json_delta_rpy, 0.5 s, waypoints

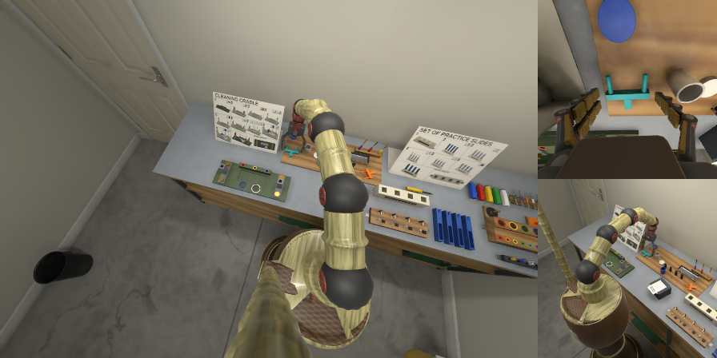R 670 262 40, -32 -3 -95, 8 -100 0, 107. Base. Camera 41 214 1015, 37 12 -92, 31 -95 0

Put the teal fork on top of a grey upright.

{"arm": {"position": {"x": -1.8, "y": 0.0, "z": -6.8}, "rotation": {"roll": 0.1, "pitch": -0.5, "yaw": 0.0}, "grip": 0.59}, "base": {"forward": 0.1, "left": -0.1, "turn_left": 0.0}}
